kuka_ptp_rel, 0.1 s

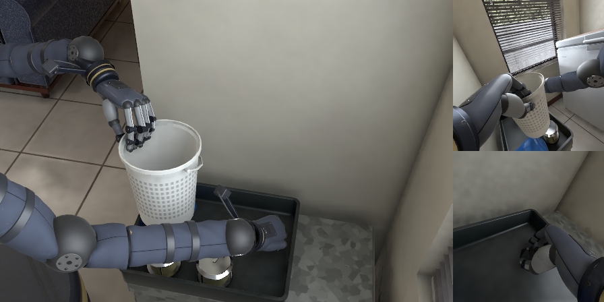R joints 29 14 10 45 43 -45 -20, 642 -322 448, 7 39 -92, 99 -14 1, 15, tips 15 26 124, 15 68 125, 6 43 74, -10 41 66, -21 39 59. L joints 36 13 -52 101 72 -48 -7, 424 -161 730, -21 -59 -78, -42 78 -47, 0, tips 15 -39 124, 20 -55 125, 4 -49 123, -12 -50 122, -27 -60 109. Torso joints 484. Camera 196 -860 1408, 39 60 -70, 84 -55 0

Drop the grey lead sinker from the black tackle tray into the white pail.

R: GRIP(9.9)
R: SET_index({index_x 0.2, index_y -1.0, index_z 0.1})
